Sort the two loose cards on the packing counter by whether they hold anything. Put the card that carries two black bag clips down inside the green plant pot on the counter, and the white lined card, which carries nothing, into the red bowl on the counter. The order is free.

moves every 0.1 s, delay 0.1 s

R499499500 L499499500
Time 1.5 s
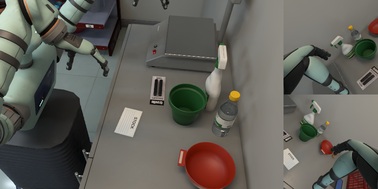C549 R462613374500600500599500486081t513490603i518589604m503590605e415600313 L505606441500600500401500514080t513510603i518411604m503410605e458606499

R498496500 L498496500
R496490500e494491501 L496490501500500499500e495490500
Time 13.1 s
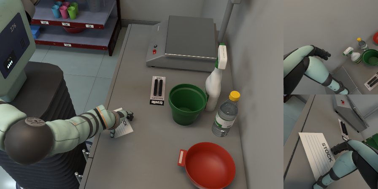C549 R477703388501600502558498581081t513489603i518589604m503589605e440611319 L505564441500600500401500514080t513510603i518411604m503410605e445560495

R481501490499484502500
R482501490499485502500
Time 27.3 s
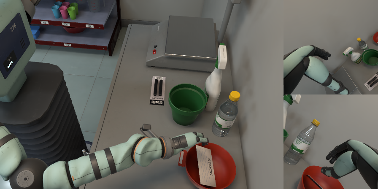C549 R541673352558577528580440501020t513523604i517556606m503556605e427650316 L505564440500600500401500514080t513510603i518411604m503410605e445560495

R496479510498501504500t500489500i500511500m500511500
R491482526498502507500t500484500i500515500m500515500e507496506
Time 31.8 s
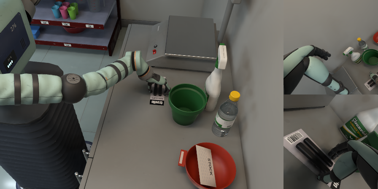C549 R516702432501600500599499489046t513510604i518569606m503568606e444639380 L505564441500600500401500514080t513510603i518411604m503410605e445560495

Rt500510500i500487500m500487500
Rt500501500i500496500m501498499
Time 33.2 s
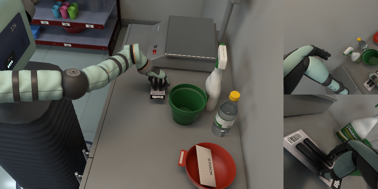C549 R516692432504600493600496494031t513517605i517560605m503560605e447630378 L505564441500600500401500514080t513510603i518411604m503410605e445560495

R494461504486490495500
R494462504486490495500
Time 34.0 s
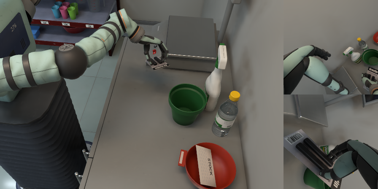C549 R513659435525586456595487530031t513517605i517560605m503560605e449611380 L505564441500600500401500514080t513510603i518411604m503410605e445560495

R507473489486490495500
R513477481486490496500
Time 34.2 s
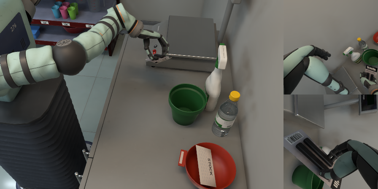C549 R514652434532580449591488539031t513517605i517560605m503560605e449607379 L505564441500600500401500514080t513510603i518411604m503410605e445560495

R519483474487490496500
R525490467488491496500
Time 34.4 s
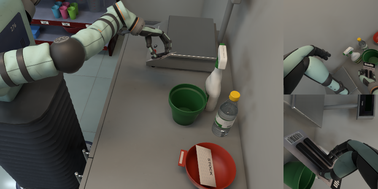C549 R517647430539573444588490547031t513517605i517560605m503560605e449604376 L505564441500600500401500514080t513510603i518411604m503410605e445560495

R529496461489492496500
R531500460491493497500
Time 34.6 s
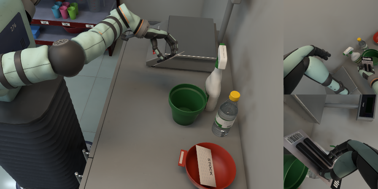C549 R523645423545566440584492554031t513517605i517560605m503560605e450603371 L505564441500600500401500514080t513510603i518411604m503410605e445560495

R531501460492493497500
R529501461492494497500
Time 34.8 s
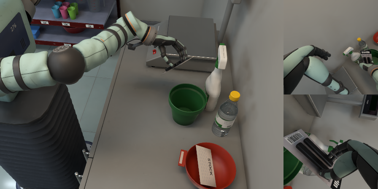C549 R531645414550560438580495559031t513517605i517560605m503560605e451604365 L505564441500600500401500514080t513510603i518411604m503410605e445560495

R526501465492494497500
R520500474494496497500
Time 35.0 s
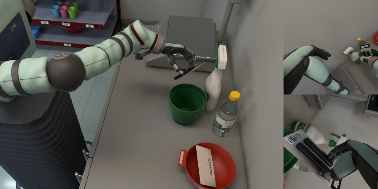C549 R538645405554555437577497564031t513517605i517560605m503560605e451605361 L505564441500600500401500514080t513510603i518411604m503410605e445560495

R512500483497498498500
R504499492499498499500
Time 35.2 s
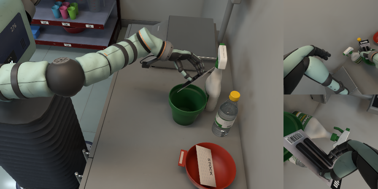C549 R543646399558551436575499566031t513517605i517560605m503560605e451606358 L505564441500600500401500514080t513510603i518411604m503410605e445560495

R500498497
R498498499500500500500
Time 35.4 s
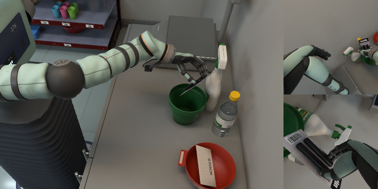C549 R545646397559550436574499567031t513517605i517560605m503560605e451606357 L505564441500600500401500514080t513510603i518411604m503410605e445560495

hold
R498500500
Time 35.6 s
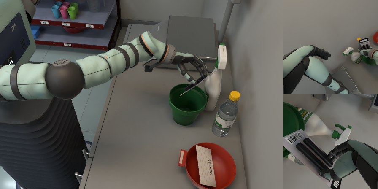C549 R545646397559550436574499568031t513517605i517560605m503560605e451606357 L505564441500600500401500514080t513510603i518411604m503410605e445560495

R499510499
R499522499
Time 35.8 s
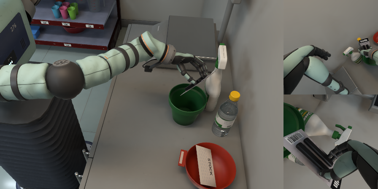C549 R545647397559550436574499567031t513517605i517560605m503560605e451606357 L505564441500600500401500514080t513510603i518411604m503410605e445560495

R498534500500501501500
R498540501
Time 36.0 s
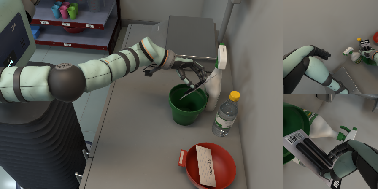C549 R545653397559550436574499567031t513517605i517560605m503560605e451610358 L505564441500600500401500514080t513510603i518411604m503410605e445560495

R498541501e499525513
R498539500500500500500e498524514
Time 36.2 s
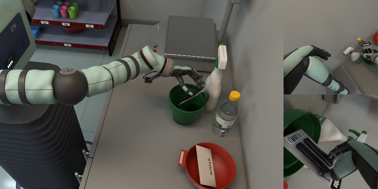C549 R545663397558550436575500567031t513517605i517560605m503560605e451615360 L505564441500600500401500514080t513510603i518411604m503410605e445560495

R498533500
R498526500500500501500
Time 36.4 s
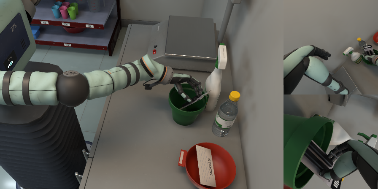C549 R545672397558550436575500567031t513517605i517560605m503560605e451620363 L505564441500600500401500514080t513510603i518411604m503410605e445560495

R498518500
R497511499
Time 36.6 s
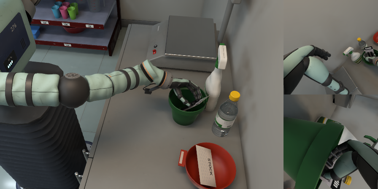C549 R545677397557551435575501566031t513517605i517560605m503560605e450625365 L505564441500600500401500514080t513510603i518411604m503410605e445560495

R498504499t501518496i500490498m500494499
R498500499
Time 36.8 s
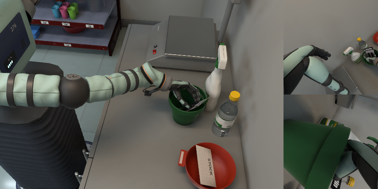C549 R545680397557551435575501567031t513517605i517560605m503560605e450627366 L505564441500600500401500514080t513510603i518411604m503410605e445560495

hold
hold
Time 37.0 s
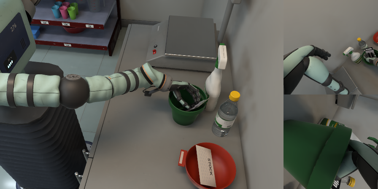C549 R545680397557551435575501567031t513517605i518560606m503561606e450627366 L505564441500600500401500514080t513510603i518411604m503410605e445560495

Rt501513497i500492498m500495499
Rt500504499i500497499m500498499
Rt500499500i500501500m500501500
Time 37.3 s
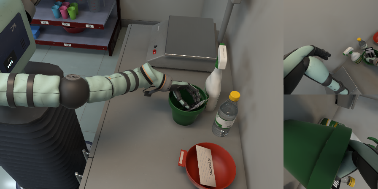C549 R544680397557551436575501567031t513517604i518560606m503561606e450627366 L505564441500600500401500514080t513510603i518411604m503410605e445560495

Rt500499500
Rt500499500i500502500m500502500
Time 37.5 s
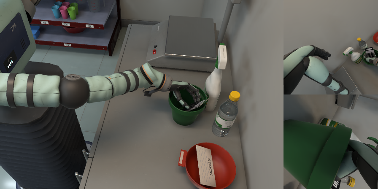C549 R544680397557551436575501567033t513515604i518561605m503561606e450627366 L505564441500600500401500514080t513510603i518411604m503410605e445560495

Rt500498500i500503500m500503500
Rt500495500i500506500m500506500
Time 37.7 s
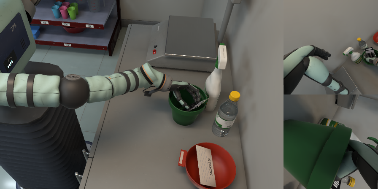C549 R545680397557551436575501567035t513515605i518562606m503562606e450627366 L505564441500600500401500514080t513510603i518411604m503410605e445560495

Rt500494500i500506500m500507500
Rt500496500m500504500
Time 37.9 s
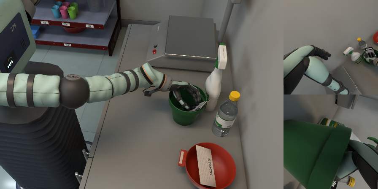C549 R544680397557551436575501567039t513513605i518565606m503565606e450627366 L505564441500600500401500514080t513510603i518411604m503410605e445560495

hold
R498497500
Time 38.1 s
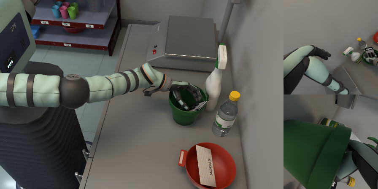C549 R544680397557551436575501567047t513509605i518569605m503569606e450627366 L505564441500600500401500514080t513510603i518411604m503410605e445560495

R494492504
R489484509t500498500i500502500m500502500
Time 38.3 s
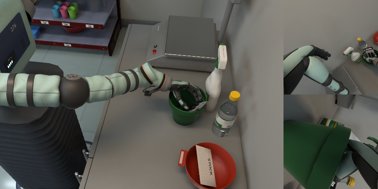C549 R544679398557551436575501567047t513509605i518569605m503569606e450627366 L505564441500600500401500514080t513510603i518411604m503410605e445560495

R486473512t500497500i500503500m500503500
R484464515e503477496
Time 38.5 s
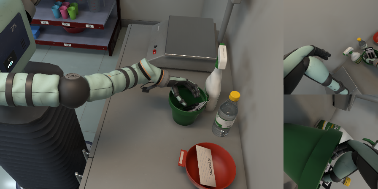C549 R542675400557551436575501567049t513508605i518570605m503570606e450625365 L505564441500600500401500514080t513510603i518411604m503410605e445560495

R486462512e503475498
R489464509
